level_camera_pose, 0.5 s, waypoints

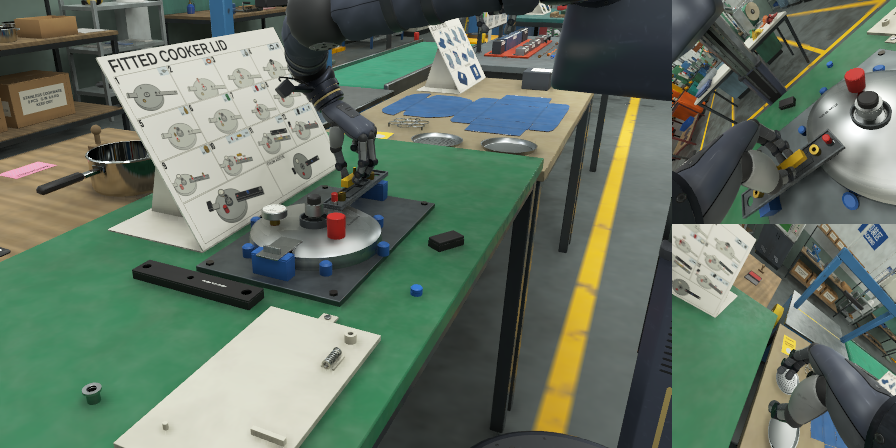R 375 145 1499, 0 100 0, -82 0 58, 40, tips 15 19 124, 24 75 125, 6 74 125, -10 40 66, -21 39 60. L 26 370 1098, 0 100 0, -86 0 51, 11, tips 15 -33 124, 23 -60 125, 7 -58 125, -11 -43 56, -22 -42 51. Camera 457, 0 39 92, 100 1 0
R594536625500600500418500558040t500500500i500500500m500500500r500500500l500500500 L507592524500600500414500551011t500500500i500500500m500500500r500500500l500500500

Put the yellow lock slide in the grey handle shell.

R594536625500600500418500558041r500500499 L507594524500600500414500551000t501489497i499504499m499508497
